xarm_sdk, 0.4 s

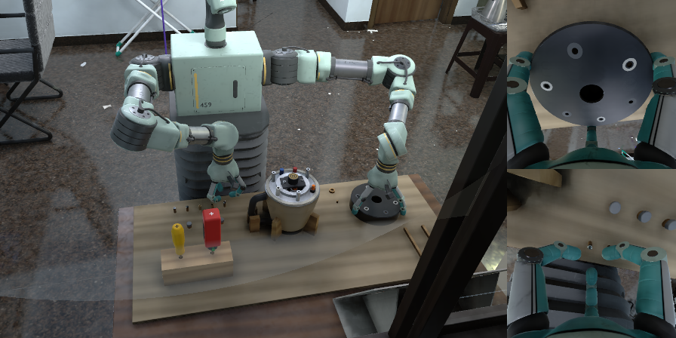R 293 -10 61, 0 0 -100, -24 -97 0, 34, tips 0 -25 132, 22 13 133, -22 13 133. L 363 480 35, 0 0 -100, 36 -93 -1, 142, tips 0 88 142, 77 -44 142, -77 -44 142. Base. Camera 1312 -103 1046, -75 14 -65, 16 99 3
right.set_servo_cartesian([293.0, -9.6, 61.3, 179.8, -0.1, -13.8])
right.set_gripper_position(206)
right.move_thumb(0.0, -25.3, 132.4)
right.move_index(22.0, 12.7, 132.5)
right.move_middle(-21.5, 12.6, 132.9)
left.set_servo_cartesian([362.6, 480.4, 35.0, -179.7, 0.0, 20.9])
left.set_gripper_position(850)
left.move_thumb(0.0, 88.0, 142.1)
left.move_index(77.3, -44.3, 141.8)
left.move_middle(-77.1, -44.2, 142.0)
base.move(0.0, 0.0, 0.0)

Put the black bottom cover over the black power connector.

right.set_servo_cartesian([293.1, -9.3, 61.3, 179.8, -0.1, -13.8])
right.set_gripper_position(205)
right.move_thumb(0.0, -25.4, 133.1)
right.move_index(21.5, 12.2, 133.3)
right.move_middle(-21.6, 12.7, 132.8)
left.set_servo_cartesian([363.0, 477.7, 81.1, -179.8, 0.1, 21.7])
left.move_thumb(0.0, 77.7, 146.3)
left.move_index(60.7, -34.9, 148.8)
left.move_middle(-61.1, -34.8, 149.1)
